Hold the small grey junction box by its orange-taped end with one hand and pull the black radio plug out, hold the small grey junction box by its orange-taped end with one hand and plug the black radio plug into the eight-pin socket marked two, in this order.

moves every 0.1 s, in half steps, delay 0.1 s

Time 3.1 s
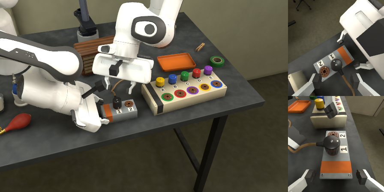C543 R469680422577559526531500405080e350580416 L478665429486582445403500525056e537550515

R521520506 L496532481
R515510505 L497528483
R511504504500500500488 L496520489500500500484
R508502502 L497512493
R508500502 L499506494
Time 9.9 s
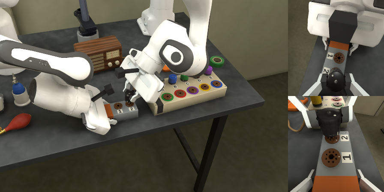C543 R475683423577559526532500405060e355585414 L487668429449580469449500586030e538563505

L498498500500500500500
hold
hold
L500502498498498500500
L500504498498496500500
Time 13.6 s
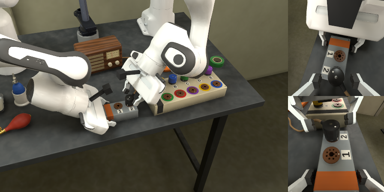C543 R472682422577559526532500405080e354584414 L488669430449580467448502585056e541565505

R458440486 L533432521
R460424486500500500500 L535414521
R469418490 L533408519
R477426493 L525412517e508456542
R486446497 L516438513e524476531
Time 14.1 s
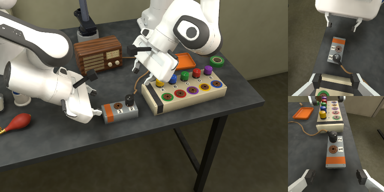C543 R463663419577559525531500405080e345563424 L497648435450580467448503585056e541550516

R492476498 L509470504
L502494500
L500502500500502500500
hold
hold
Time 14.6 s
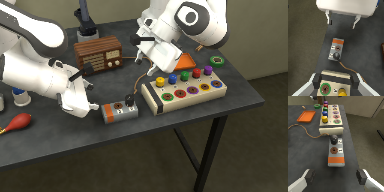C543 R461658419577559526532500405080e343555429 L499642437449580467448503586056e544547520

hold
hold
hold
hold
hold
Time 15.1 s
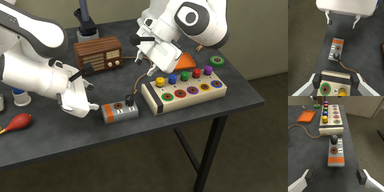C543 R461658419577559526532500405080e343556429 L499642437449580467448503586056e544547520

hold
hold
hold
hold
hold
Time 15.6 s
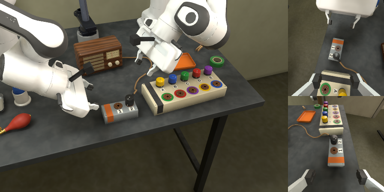C543 R461658419577559526532500405080e343556429 L499642437449580467448503586056e544547520

done
